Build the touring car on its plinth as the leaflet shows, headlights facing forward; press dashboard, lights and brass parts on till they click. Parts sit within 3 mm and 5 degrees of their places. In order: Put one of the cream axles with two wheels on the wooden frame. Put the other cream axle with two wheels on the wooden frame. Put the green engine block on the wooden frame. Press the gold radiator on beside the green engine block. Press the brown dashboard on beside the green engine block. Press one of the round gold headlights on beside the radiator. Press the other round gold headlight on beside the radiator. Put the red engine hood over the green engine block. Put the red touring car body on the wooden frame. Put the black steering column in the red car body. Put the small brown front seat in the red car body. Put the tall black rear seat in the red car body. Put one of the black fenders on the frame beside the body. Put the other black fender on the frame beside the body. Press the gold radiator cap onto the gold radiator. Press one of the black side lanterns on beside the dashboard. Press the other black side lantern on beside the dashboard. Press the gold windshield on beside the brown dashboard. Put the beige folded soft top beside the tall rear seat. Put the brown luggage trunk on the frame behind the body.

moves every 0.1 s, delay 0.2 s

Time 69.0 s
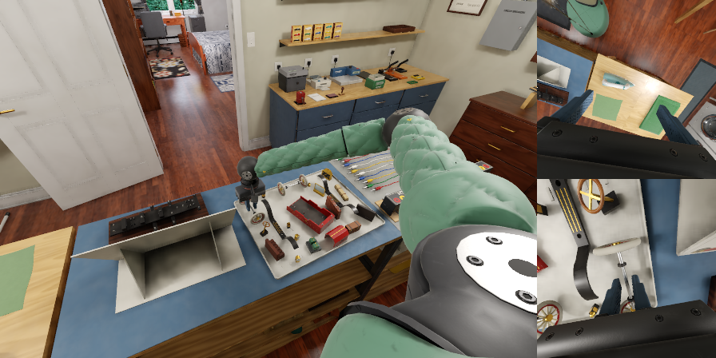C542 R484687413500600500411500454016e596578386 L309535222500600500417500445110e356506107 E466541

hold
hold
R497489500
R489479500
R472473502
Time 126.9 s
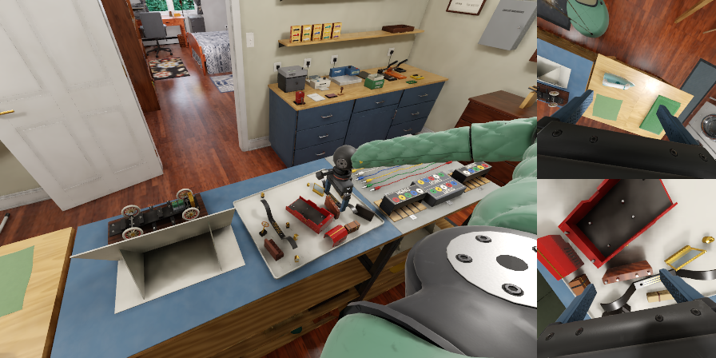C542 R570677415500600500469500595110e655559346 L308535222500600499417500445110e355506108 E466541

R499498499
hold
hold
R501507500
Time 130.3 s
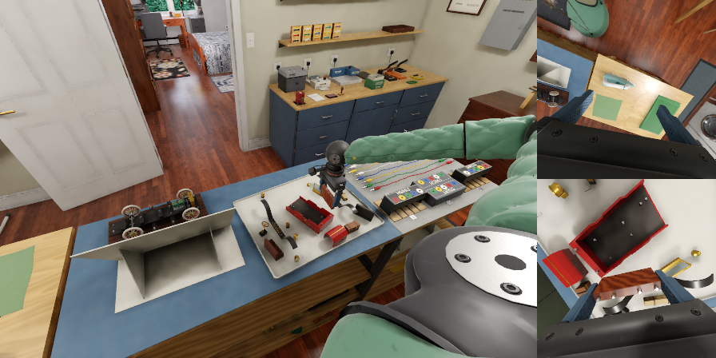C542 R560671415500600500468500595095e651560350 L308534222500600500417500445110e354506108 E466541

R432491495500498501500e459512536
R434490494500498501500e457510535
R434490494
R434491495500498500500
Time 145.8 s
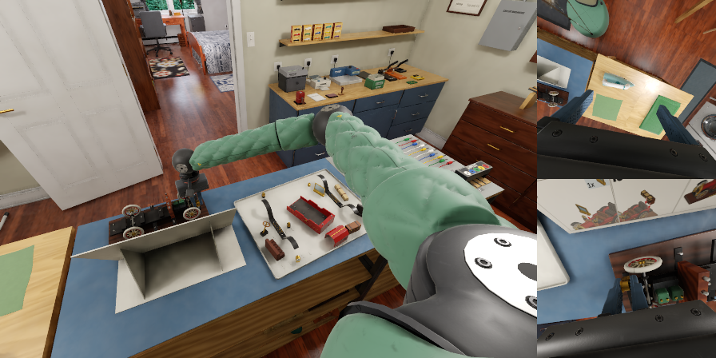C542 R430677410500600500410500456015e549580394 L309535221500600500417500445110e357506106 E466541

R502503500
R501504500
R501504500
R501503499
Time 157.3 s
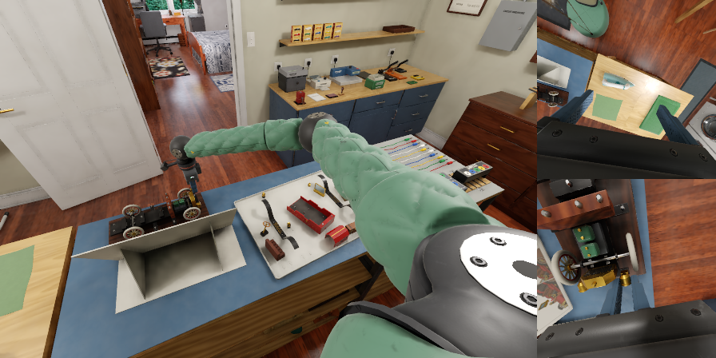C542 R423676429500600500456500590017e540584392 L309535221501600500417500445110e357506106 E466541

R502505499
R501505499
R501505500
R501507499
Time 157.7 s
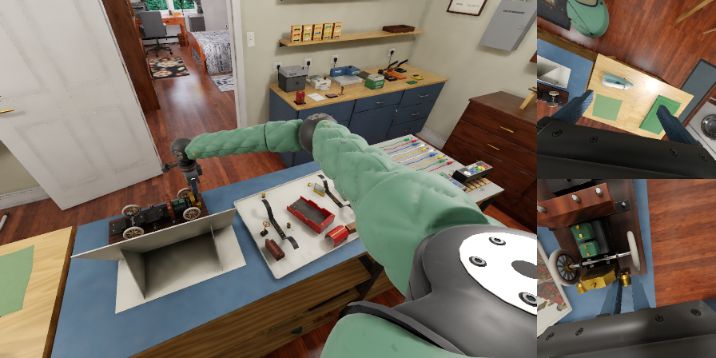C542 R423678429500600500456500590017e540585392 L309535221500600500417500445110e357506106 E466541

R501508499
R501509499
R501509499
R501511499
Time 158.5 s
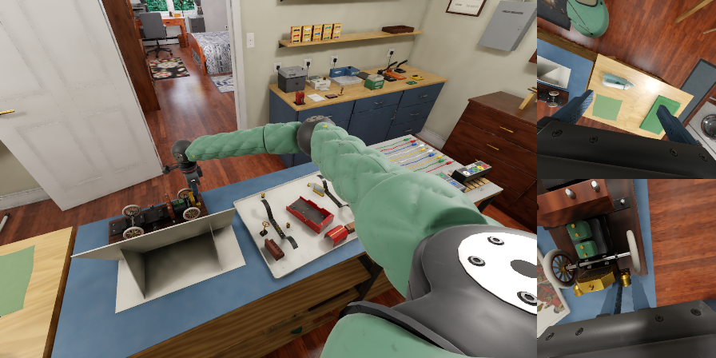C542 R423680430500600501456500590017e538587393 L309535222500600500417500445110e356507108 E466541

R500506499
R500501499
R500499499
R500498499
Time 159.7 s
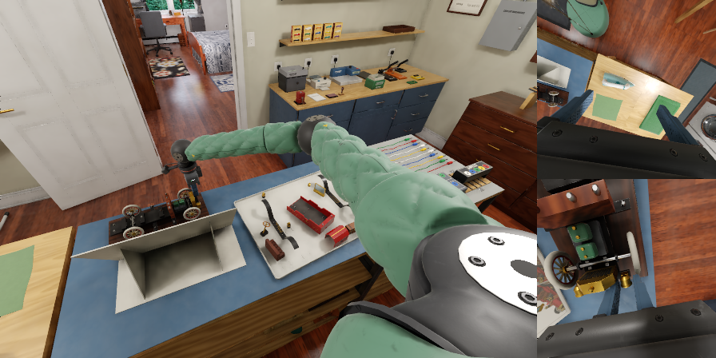C542 R423679429501600500456500590023e539586392 L309535221500600500417500445110e357506106 E466541

hold
hold
hold
hold
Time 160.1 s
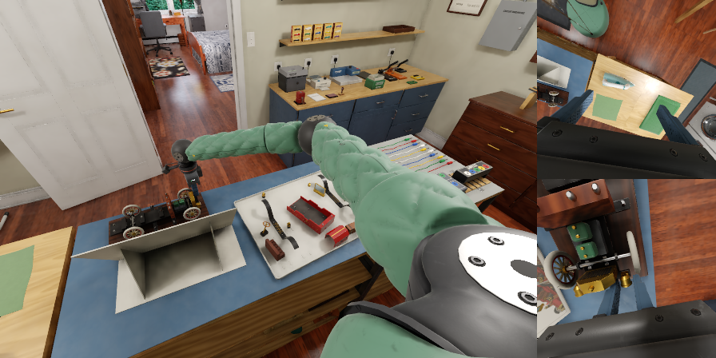C542 R423679429500600500456500590023e540586392 L310535221500600500417500445110e357506106 E466541

R501499499500500500485
hold
R501499500
hold
hold
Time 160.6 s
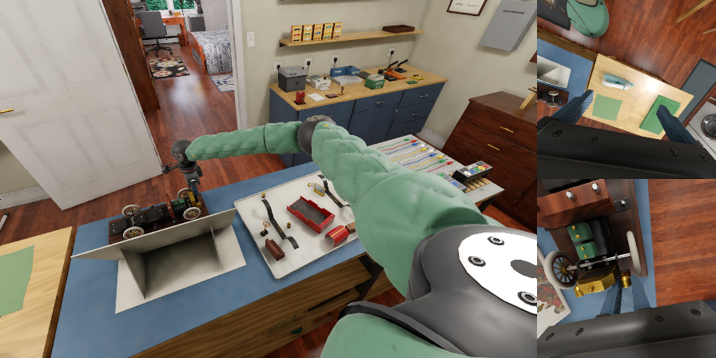C542 R423679429500600500456500590017e539586392 L309535221500600500417500445110e357506106 E466541

hold
R501498500
R501497500
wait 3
R501498500500500501510
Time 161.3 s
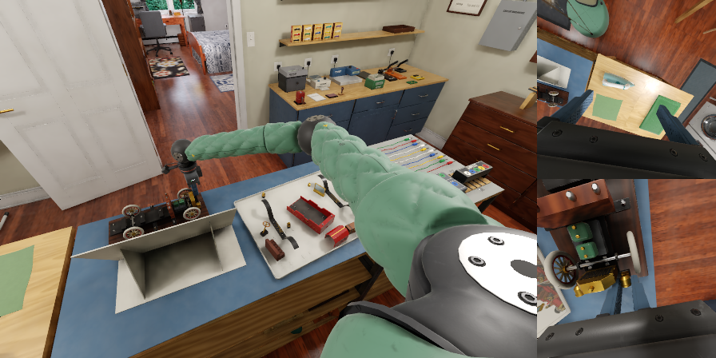C542 R423679428501600500456501590017e539586392 L309535221500600499417500445110e357506106 E466541

R501499500500500501506
hold
hold
hold
hold
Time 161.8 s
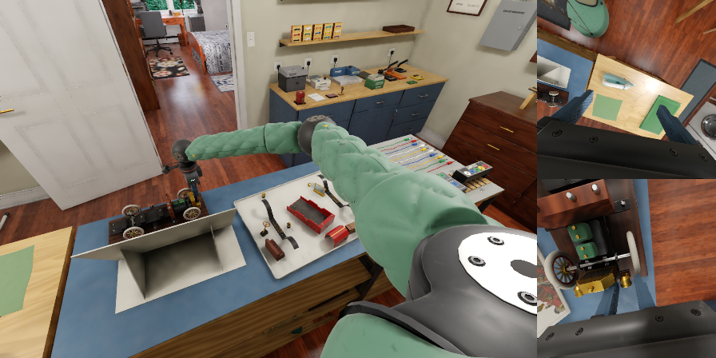C542 R423679429500600500456500590026e539586392 L309535221500600500417500445110e357506106 E466541

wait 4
R502498499
hold
hold
hold
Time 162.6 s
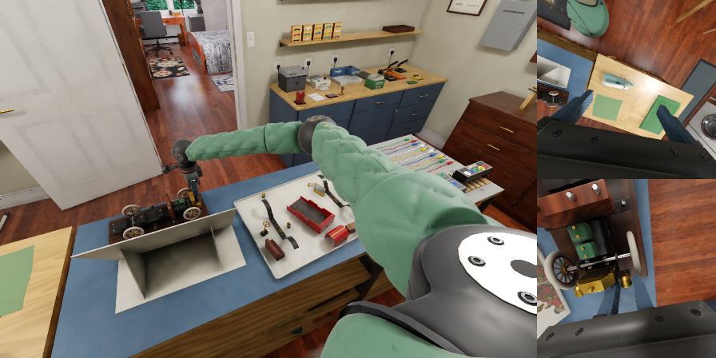C542 R423679429500600500456500590023e540587392 L309535221500600500417500445110e357506106 E466541

R502487499
R502474499
R503465499
R507464498
R522471493
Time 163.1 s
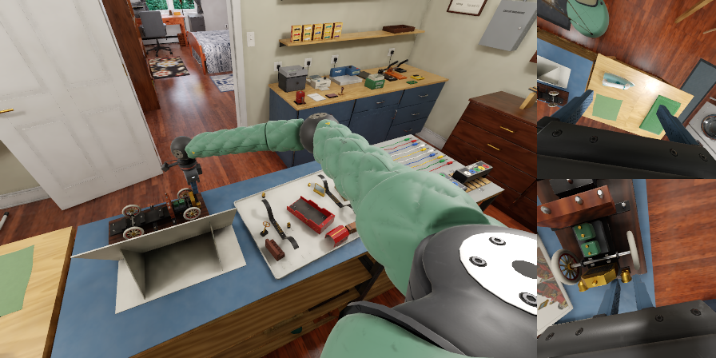C542 R424675428500600500456500590023e541584393 L309535221501600500417500445110e358506106 E466541

R539483487500499500500e534489503
R554494482
R562500480500498500540
R566504478499498500540
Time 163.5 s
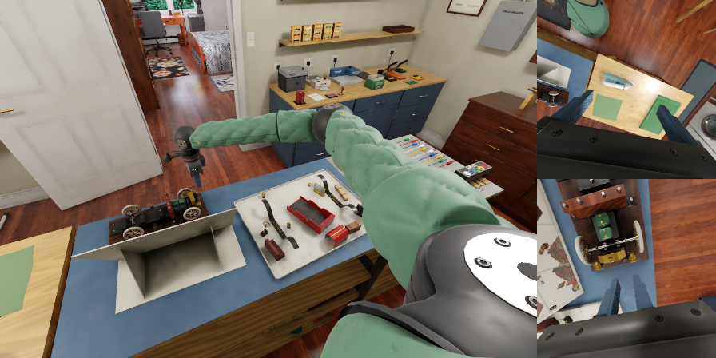C542 R432664426500600500455500589023e553578394 L310535221501600500417500445110e358506106 E466541

R566504478499498500540
R566505478500499499523
R565506478500499499500e553495487
R567506477499498500500e554493484
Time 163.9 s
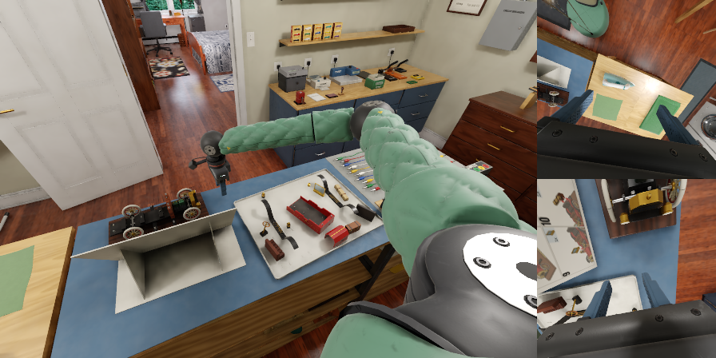C542 R458665417500600500453500588063e578576392 L309534221500600500417500445110e357506106 E466541

R566505477499498500500
R566505478499498500500
R567506478
R567505478500498500500
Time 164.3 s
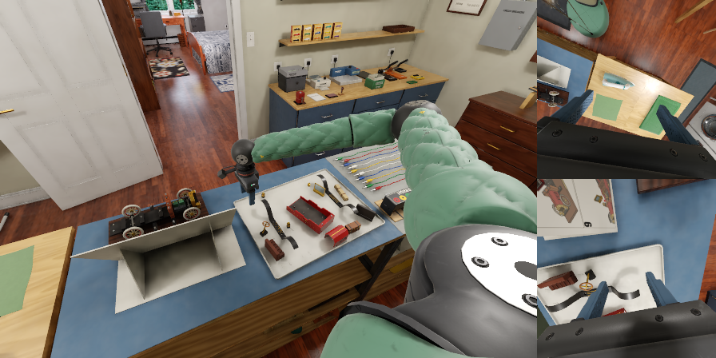C542 R485667407500600501451500587065e603573384 L309535221501600500417500445110e356507107 E466541

R565505478
R567505478500498500500
R567505478
R565504478499498500500
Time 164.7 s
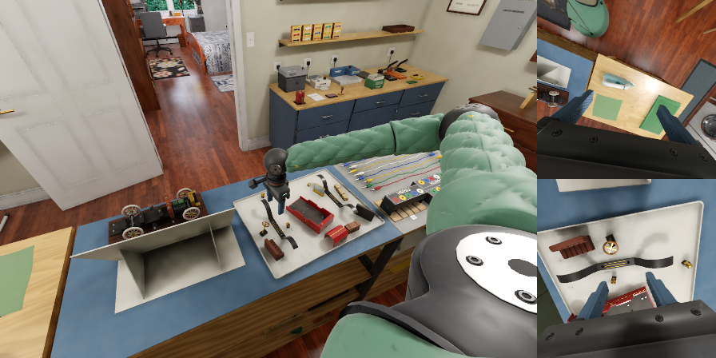C542 R512669398500600501449499586065e627569371 L308535222500600500417500445110e355507107 E466541

R565505478
R565505478500498499500
R561505479
R553508482500499500500
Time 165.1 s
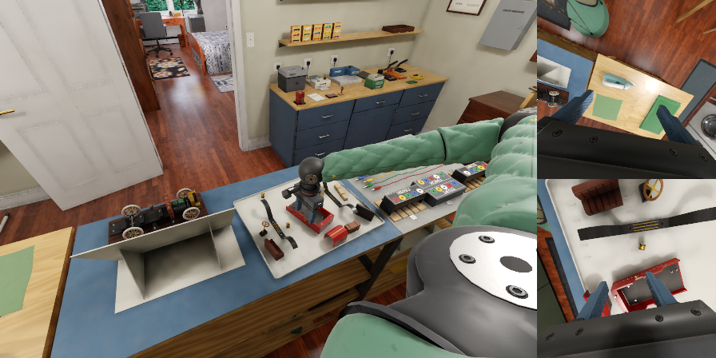C542 R539672389500600500446500584065e648563354 L308535222500600500417500445110e355507107 E466541

R543511485
R530513489500499500500
R518512494
R508508497
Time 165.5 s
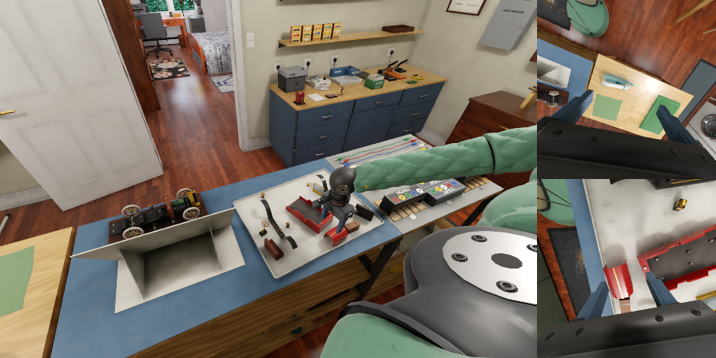C542 R561676381500600500445500584065e660555339 L308534222500600500417500445110e354507108 E466541

hold
hold
hold
hold
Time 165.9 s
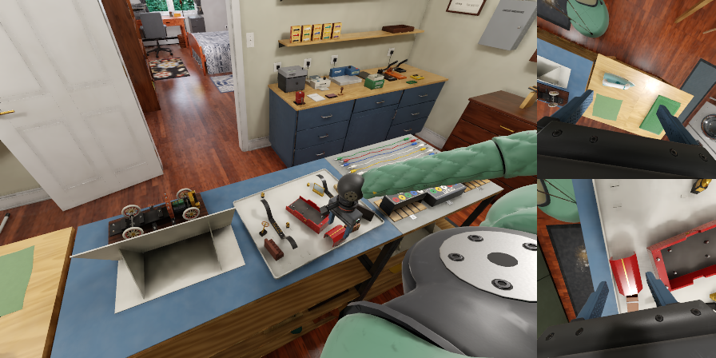C542 R566679380500600500444500583065e662554337 L308535222500600499417500445110e354507108 E466541

hold
hold
R499499500
hold
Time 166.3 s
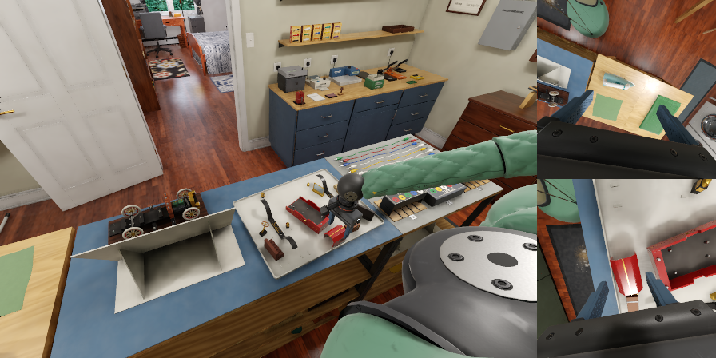C542 R566679380500600501444500583065e662554337 L308534222500600499417500445110e354507108 E466541

hold
hold
hold
R501507499
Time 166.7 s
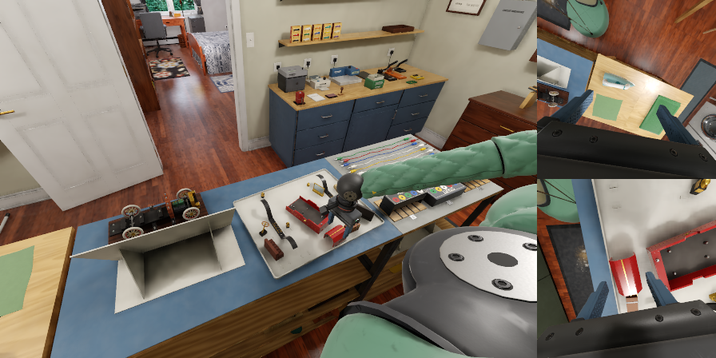C542 R566679380500600500444500583065e662554337 L308535222500600499417500445110e354507108 E466541

R501515500499499500500
R501522500
R502523500
R501518499
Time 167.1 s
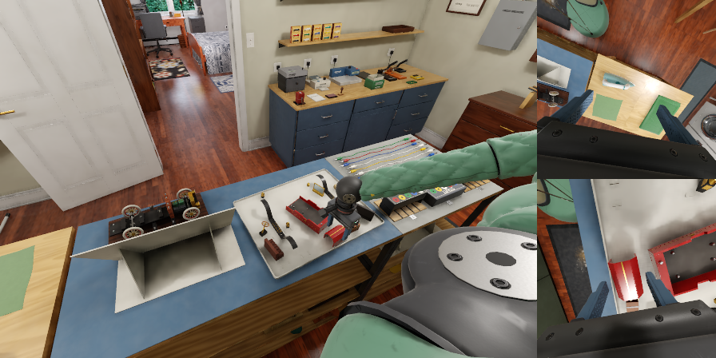C542 R566684380500600500444500583065e661556339 L308534222500600500417500445110e354507108 E466541

R501511500
hold
hold
hold
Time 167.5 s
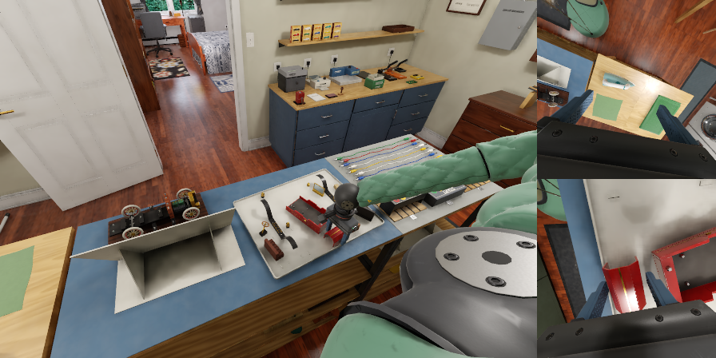C542 R566691380500600499444501583065e658558341 L308535222500600499417500445110e354507108 E466541

R500499499500500500474
hold
hold
hold
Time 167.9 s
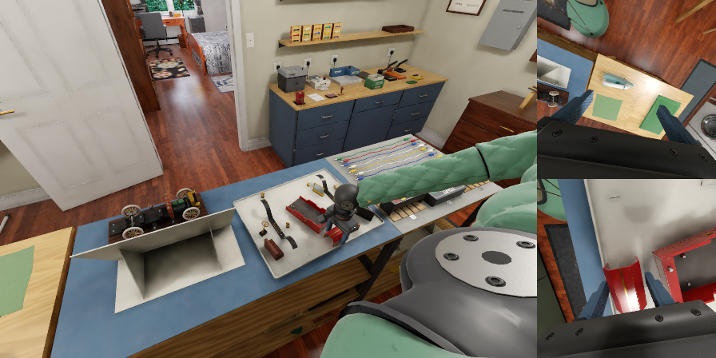C542 R566691380500600500444501583052e658559342 L308534222500600500417500445110e354507108 E466541

hold
hold
R500487499500501500500
R498474499500502500500
R490461501500506500500
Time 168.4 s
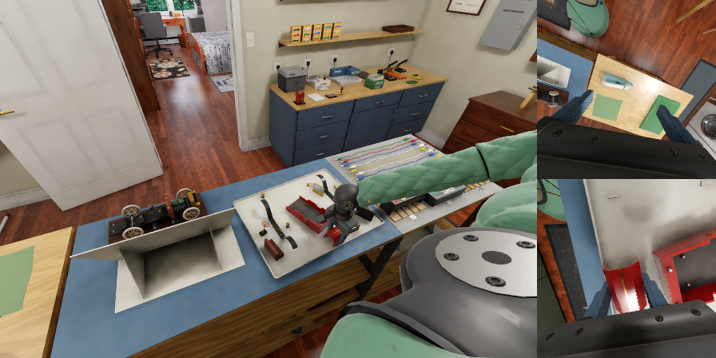C542 R566691380500600500444500583050e658559342 L308535222500600499417500445110e354507108 E466541

R481456504500512500500
R467463507500520500500
R455474509500528500500
R445483511500533500500e469517539
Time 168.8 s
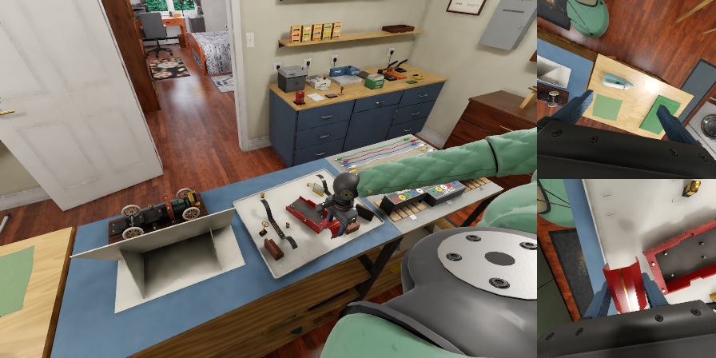C542 R562677381500600500452500588050e660555339 L308534222500600499417500445110e354507108 E466541

R439485513500537500500
R434485515501541500500
R434486513500541500500
R437486511500539500500
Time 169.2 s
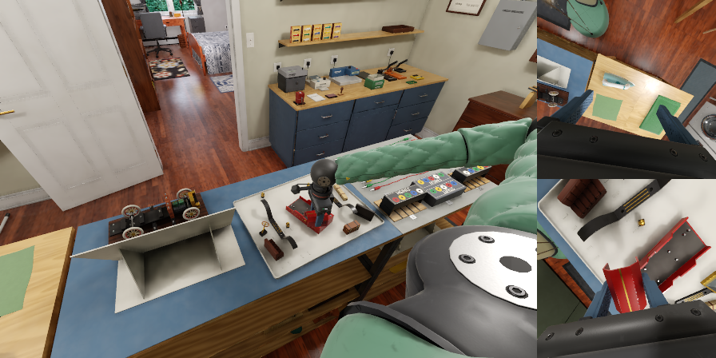C542 R541668386500600499495501600050e650561352 L308535222500600499417500445110e354507108 E466541

R438485511501539500500e449511540
R437486512501539500500
R437486513501539501500
R437488512500539501500
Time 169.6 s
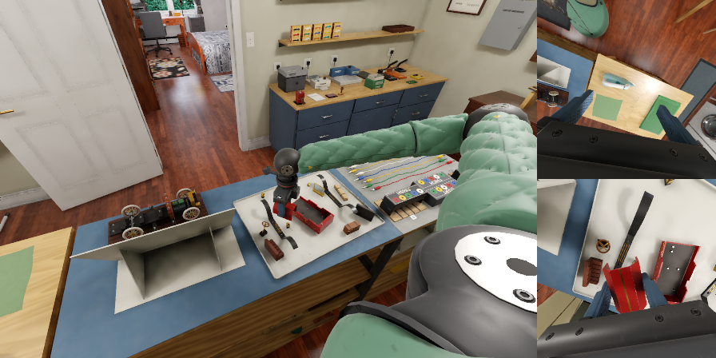C542 R513663391500600499551500586050e631567369 L308535222500600499417500445110e355507107 E466541

R437490513500540500500
R438494513500539500500e440513526
R437497513501540500500e436512524
R438498513501540501500
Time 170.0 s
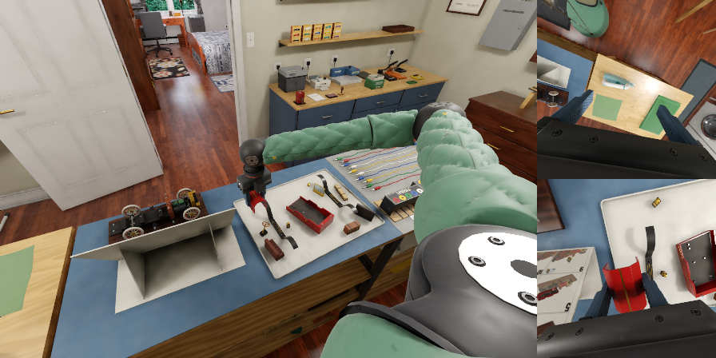C542 R486658397500600499589500545050e608573382 L308535222500600499417500445110e356507107 E466541

R436498513501541501500
R438499513500540500500
R436499513500540500500
R438499513501539500500e433512506
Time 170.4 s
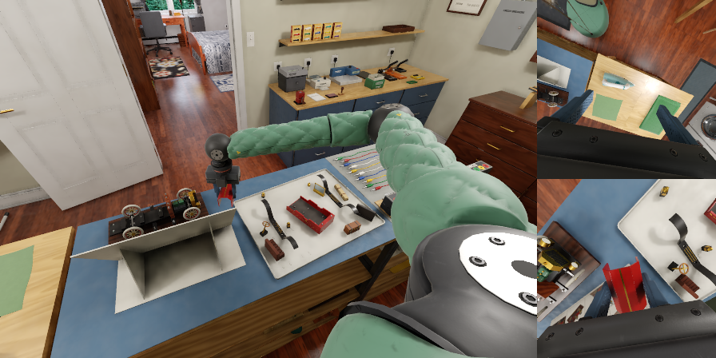C542 R460657402500600500599500488050e584578390 L309535221500600499417500445110e356506107 E466541

R439499513501539501500e433510503
R443501513501537501500e436509500
R448506511501533501500
R462512508501525501500
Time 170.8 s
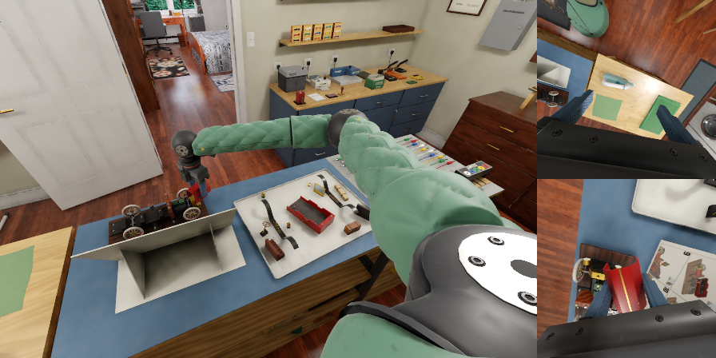C542 R432658408500600500576500435050e557583393 L309535221500600499417500445110e357506106 E466541

R476519506500517500500
R490522504500509500500
R499519501
R503511500
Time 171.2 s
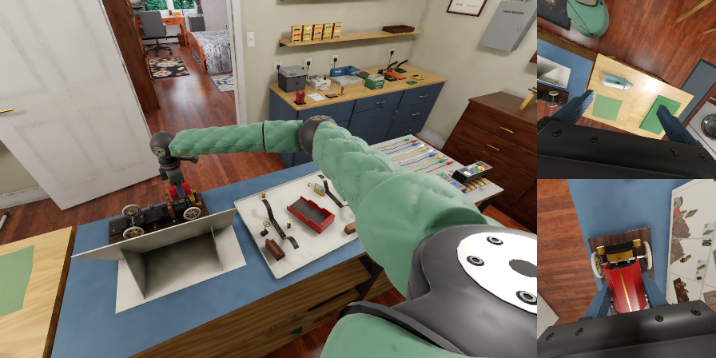C542 R415663412500600500547500412050e539587392 L310535221501600499417500445110e358506106 E466541

hold
hold
hold
hold
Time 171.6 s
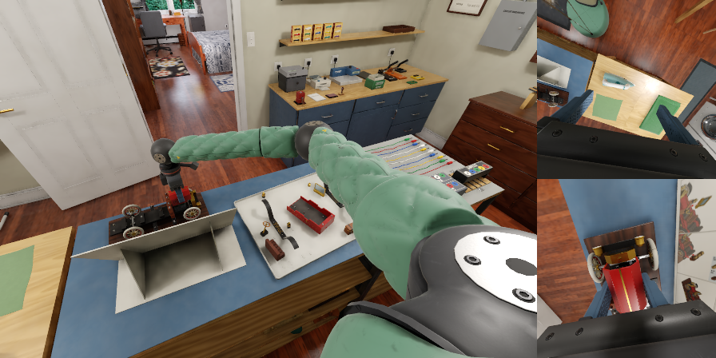C542 R414669412500600500544500410050e537590391 L310534221500600499417500445110e357506106 E466541

hold
hold
R503498500
R503498500
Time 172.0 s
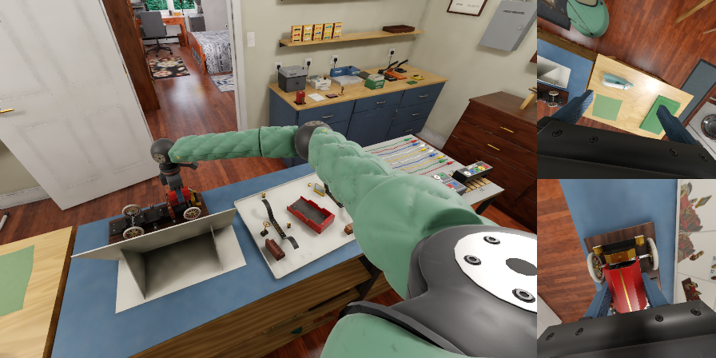C542 R414669413500600500544500410050e537590391 L309535221501600500417500445110e357506106 E466541

hold
hold
hold
R499499499
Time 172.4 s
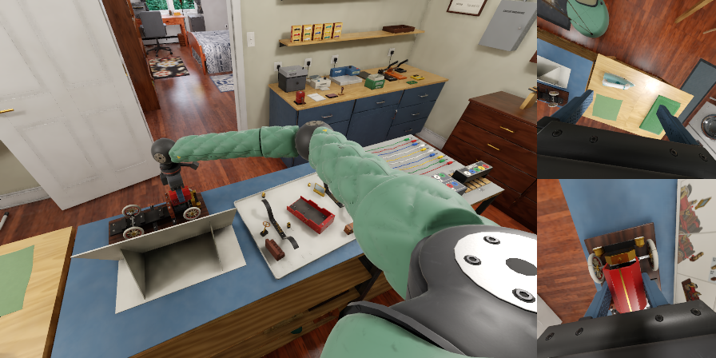C542 R414669413500600500544500410050e538590391 L310535221500600500417500445110e357506106 E466541

R497500498
R496500497
R498501498
R500503499
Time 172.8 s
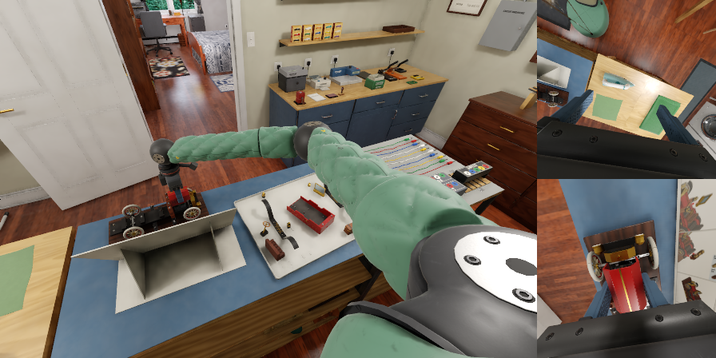C542 R413669412500600500544500410050e537590391 L309535221500600500417500445110e357506106 E466541

R500505499
R500505499
R500504499
R500504499
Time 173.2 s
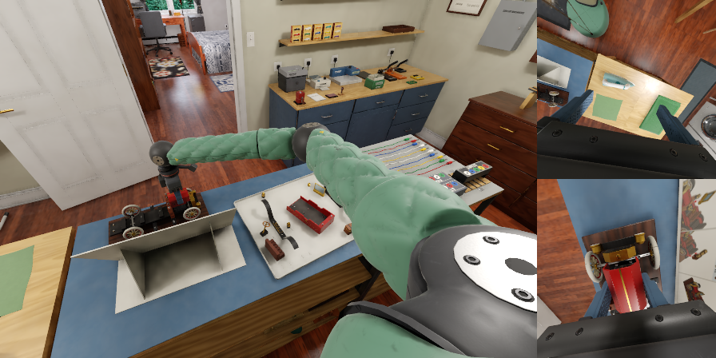C542 R412671412500600500544500410050e535591390 L309535221500600500417500445110e357506106 E466541

R501504499
R501505499
R501505499
R501505499
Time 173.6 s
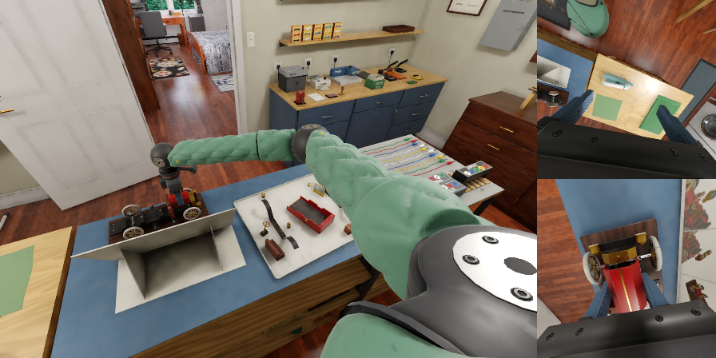C542 R413673412500600500544500410050e535592390 L309535221500600500417500445110e357506106 E466541

R501505499
R501505499
R501505499
R501505499
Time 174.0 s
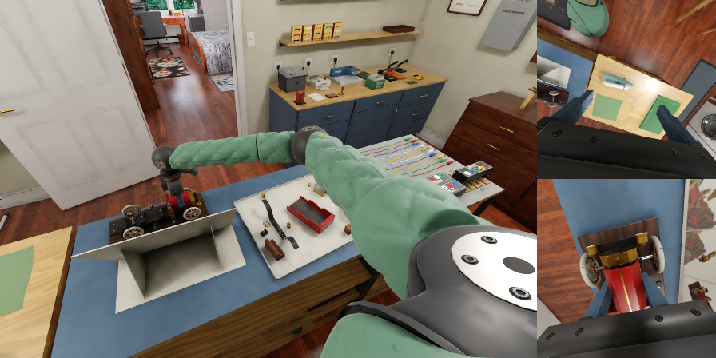C542 R413676412500600500544500410050e535593390 L309535221500600500417500445110e357506106 E466541

R501504499
R501504499
hold
R501501500
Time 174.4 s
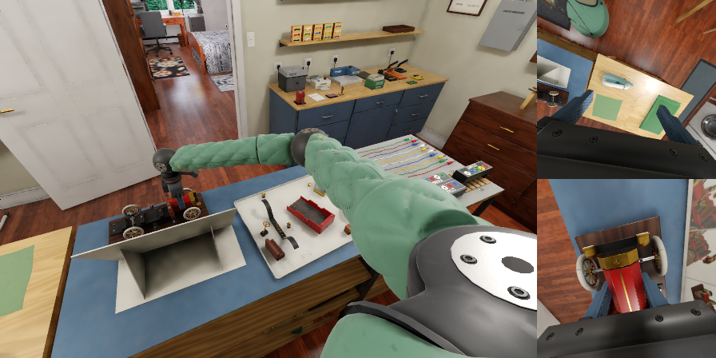C542 R413678412500600500544500410050e535595389 L309535221500600500417500445110e357506106 E466541

R501499500
hold
R501499499500500501510
R501499499500500501507
R501499499500500500500
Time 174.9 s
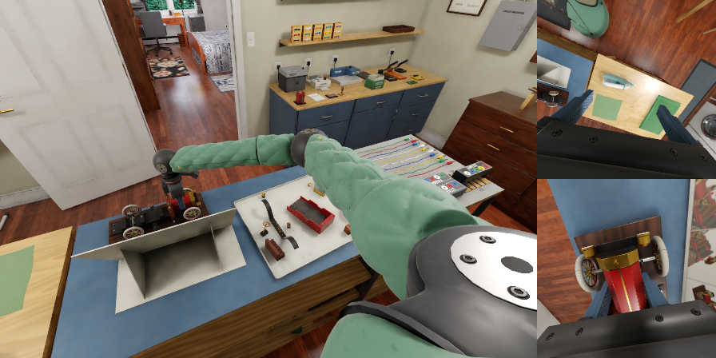C542 R413679412500600500544500410050e535595389 L309535221500600500417500445110e357506107 E466541

hold
hold
hold
hold
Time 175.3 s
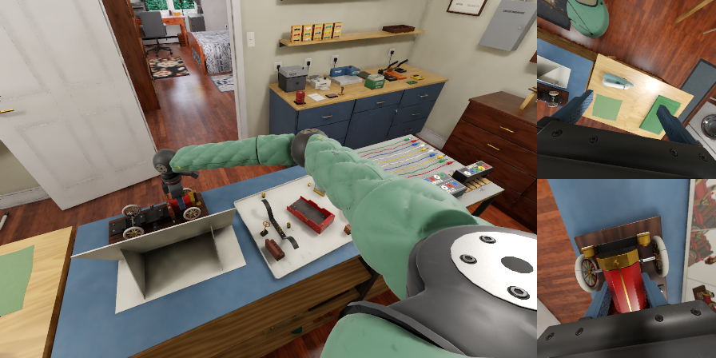C542 R413679412500600500544500410050e535595389 L309535221500600500417500445110e357506106 E466541

hold
R502485500
R503472500
R510464500500497500500
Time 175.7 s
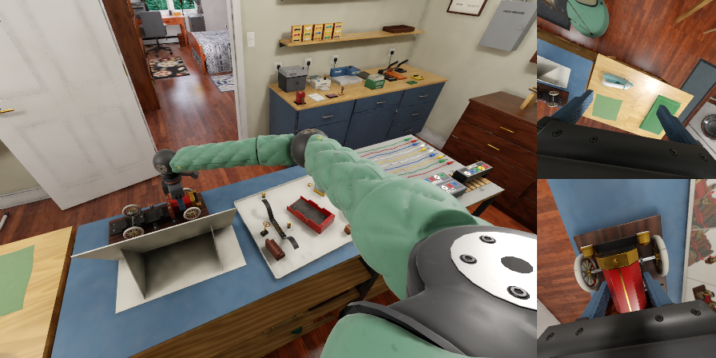C542 R413679412500600500544500410057e535595389 L310535221500600500417500445110e357506106 E466541

R520465499500493500500
R536471500500486500500
R552480500500480500540e544485506
R565493500499475500540e554488503
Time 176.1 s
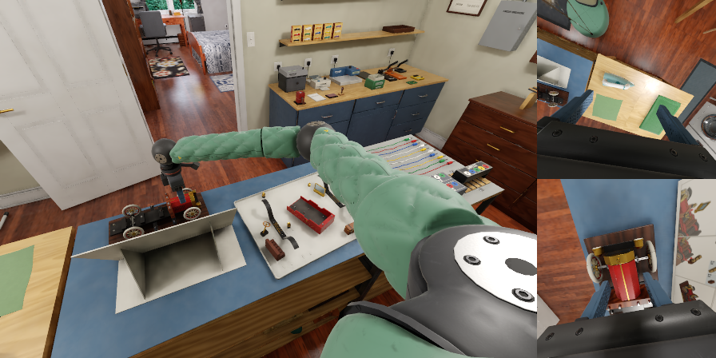C542 R416667412500600500549500413057e540589391 L310535221501600500417500445110e358506106 E466541

R570500499499473500540
R571506499499472500540
R571510499500472500540
R571511499500472500540
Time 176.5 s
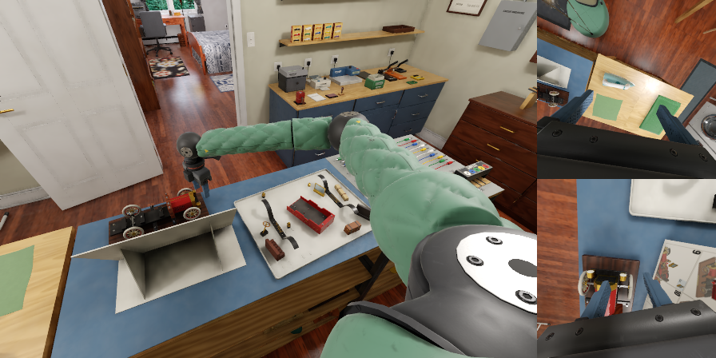C542 R441662412499600500575501434057e565584392 L310534221500600500417500445110e357506106 E466541

R572510498500471499540e556492487
R570509499500472499530e552488486
R572510499500471500500
R572510499499471500500
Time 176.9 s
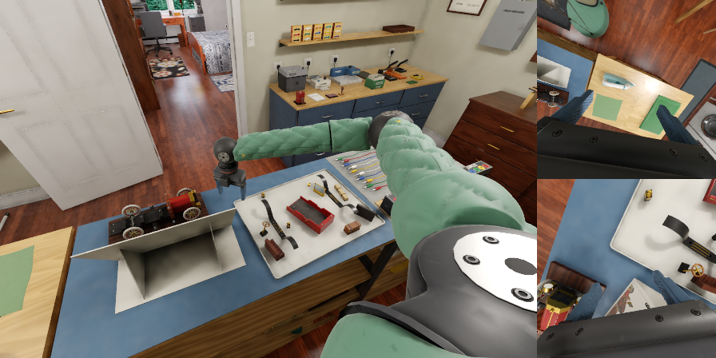C542 R469667411500600500595501470097e590581387 L309535221500600500417500445110e356507106 E466541

R573510499499471500500
R572510499500472500500
R572510499500472500500
R570510499500472500500e542485474
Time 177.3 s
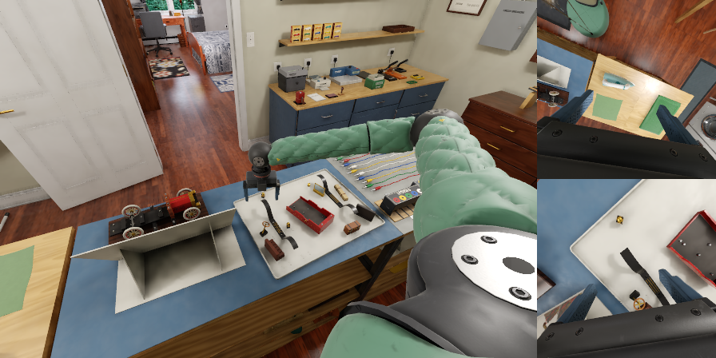C542 R499671411500600500599500511108e615575378 L309535221500600500417500445110e356507107 E466541

R569510499500473499500
R559511499500476500500
R548514499500480500500
R534516500500486500500
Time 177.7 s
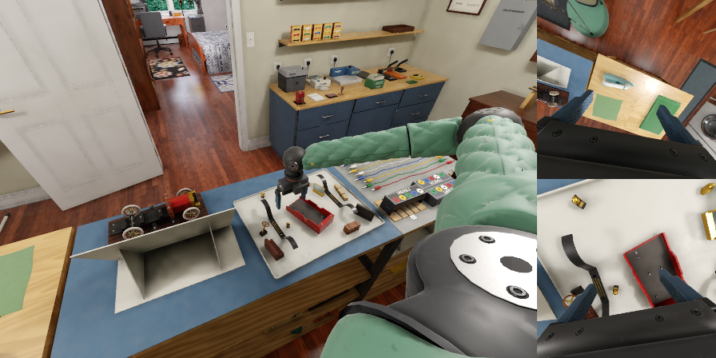C542 R528676410500600500587500550108e634569366 L308534222500600500417500445110e355507107 E466541

R521514500500492500500
R509509499
hold
hold
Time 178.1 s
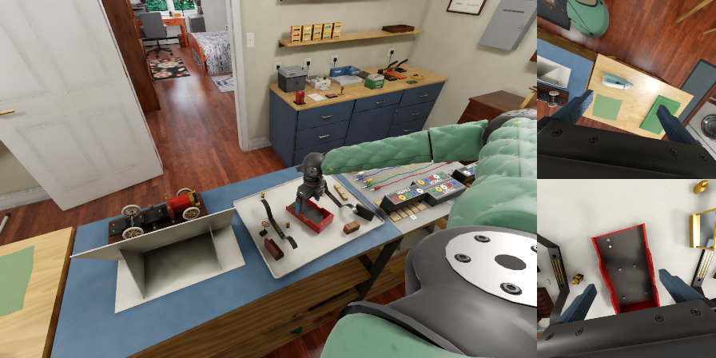C542 R543682411500600500574501567108e642567359 L308534222500600500417500445110e354507108 E466541

hold
hold
hold
R500499499
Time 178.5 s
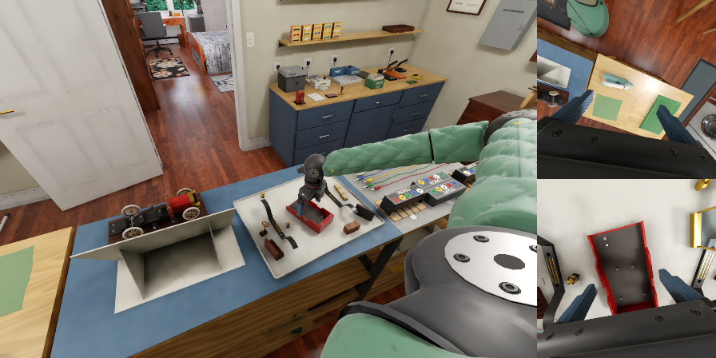C542 R544683410500600500574500568108e642567359 L308535222500600499417500445110e355507107 E466541

R499499499
hold
hold
hold
